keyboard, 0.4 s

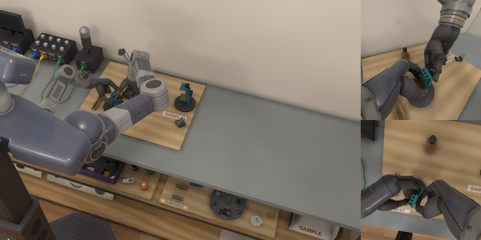R -234 1345 1196, -66 59 -47, 36 79 49, 4, tips 15 34 124, 16 60 124, 7 45 63, -10 42 57, -22 41 51. L -256 1371 1215, 53 73 -43, -62 -1 -78, 27, tips 17 -26 124, 24 -68 125, 6 -68 125, -10 -43 56, -22 -42 51. Base. Camera 2255, 2 78 63, 100 -3 0

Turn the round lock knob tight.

R> a1 f1 k5 j4 x4 thumb 0 -1 0 index 0 -1 0 L> x15 thumb -1 0 0
